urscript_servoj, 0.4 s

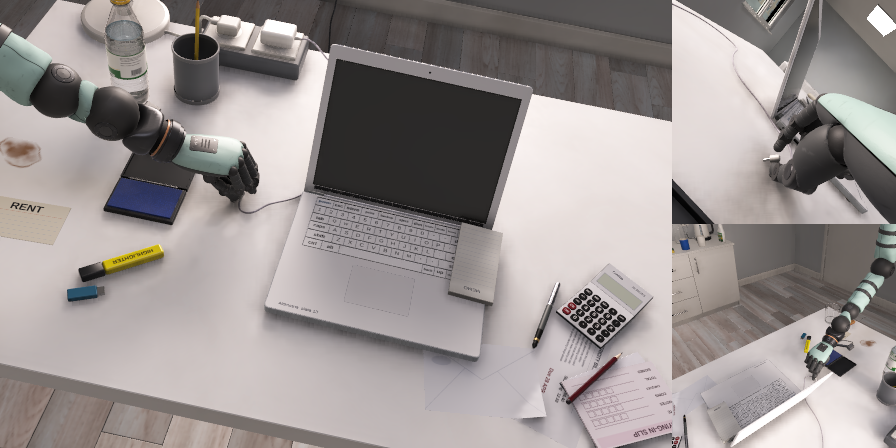R joints 19 -12 78 -5 -6 -9, 409 -105 751, 36 -16 -92, 91 -13 38, 5, tips 15 33 124, 22 62 126, 5 44 74, -11 40 66, -27 38 60. Torso joints 396. Base. Camera 274 -936 1628, 23 63 -74, 97 -22 11
servoj([0.3346, -0.2084, 1.3582, -0.0822, -0.1085, -0.1490])
rq_move(241)
set_thumb([0.015, 0.033, 0.124])
set_index([0.022, 0.062, 0.126])
set_middle([0.005, 0.044, 0.074])
set_ring([-0.011, 0.040, 0.066])
set_little([-0.027, 0.038, 0.060])
set_torso([0.396])
set_base([0.000, 0.000, 0.0000])

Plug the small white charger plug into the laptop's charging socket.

servoj([0.3350, -0.2078, 1.3546, -0.0831, -0.1068, -0.1494])
rq_move(252)
set_thumb([0.015, 0.036, 0.125])
set_index([0.021, 0.057, 0.126])
